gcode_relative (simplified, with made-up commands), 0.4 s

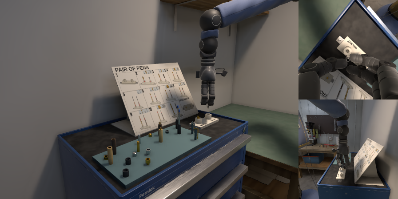R 637 -413 84, -1 0 -100, -50 87 0, 1, tips 0 -14 159, 15 13 161, -15 7 158. Base. Camera 304 400 312, 62 -75 -23, -77 -63 -2

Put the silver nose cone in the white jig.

G91 G1 X-0.5 Y-0.1 Z-4.4 A0.0 B0.0 C0.0 S0.0
